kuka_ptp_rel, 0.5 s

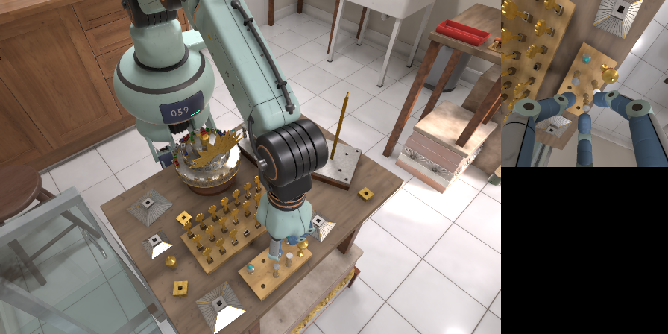R joints 2 52 59 0 62 -10, 637 -21 107, 0 0 -100, 99 14 0, 26, tips 0 -21 147, 18 11 147, -18 11 147. Torso joints 272. Base. Camera 856 -201 655, -57 31 -76, 51 86 -3

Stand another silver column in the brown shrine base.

PTP_REL {A1 1.73, A2 6.33, A3 -9.23, A4 0.45, A5 2.90, A6 5.66}
GRIP(26.0)
